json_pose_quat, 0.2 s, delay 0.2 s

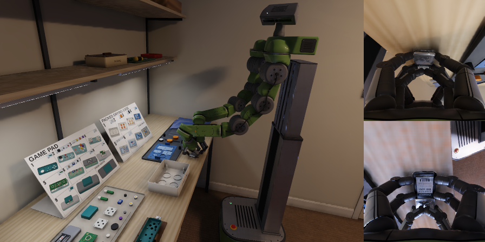R 450 58 5, 0 -1 -100, -93 37 0, 38, tips 18 -27 131, 18 27 130, -18 27 131, -18 -27 131. L 471 108 25, -20 -50 -84, 93 -37 0, 39, tips 18 27 147, 18 -28 146, -18 -6 141, -18 6 141. Base. Camera 399 1378 730, 11 -93 -35, -99 -13 3
{"right": {"position": [0.450, 0.058, 0.005], "rotation": [0.001, 0.559, -0.829, 0.003], "gripper": 0.038, "thumb": [0.018, -0.027, 0.131], "index": [0.018, 0.027, 0.130], "middle": [-0.018, 0.027, 0.131], "ring": [-0.018, -0.027, 0.131]}, "left": {"position": [0.471, 0.108, 0.025], "rotation": [0.159, 0.793, 0.540, -0.234], "gripper": 0.039, "thumb": [0.018, 0.027, 0.147], "index": [0.018, -0.028, 0.146], "middle": [-0.018, -0.006, 0.141], "ring": [-0.018, 0.006, 0.141]}, "base": [0.000, 0.000, 0.000]}

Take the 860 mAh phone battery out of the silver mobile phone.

{"right": {"gripper": 0.014, "thumb": [0.018, -0.020, 0.128], "index": [0.018, 0.016, 0.127], "middle": [-0.018, 0.015, 0.127], "ring": [-0.018, -0.016, 0.127]}, "left": {"rotation": [0.160, 0.793, 0.540, -0.234], "gripper": 0.024, "thumb": [0.018, 0.008, 0.141], "index": [0.016, -0.002, 0.138], "middle": [-0.018, -0.003, 0.139], "ring": [-0.018, 0.002, 0.139]}}
